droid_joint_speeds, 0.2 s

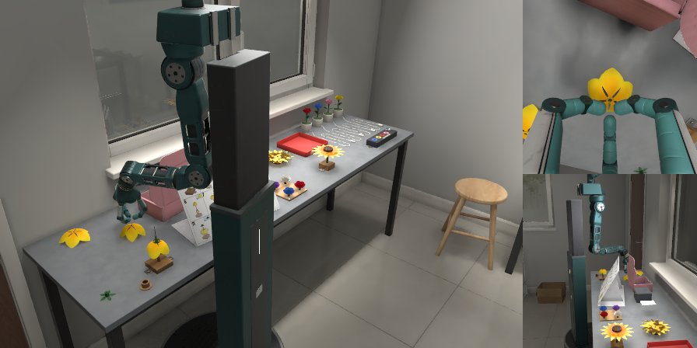R joints -13 -12 102 -25 -58 -139, 367 24 69, 0 0 -100, -93 36 0, 14, tips 0 -15 136, 13 8 137, -13 8 137. Torso joints 790. Base. Camera -724 1050 996, 41 -79 -46, -89 -46 0

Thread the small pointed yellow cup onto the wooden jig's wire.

[-0.01, 0.02, -0.11, -0.03, 0.08, 0.06, 0.91, 0.000, 0.000, 0.000, 0.000, 0.000, 0.000, 0.000, 0.000, 0.000, 0.000, 0.000, 0.000, 0.00]
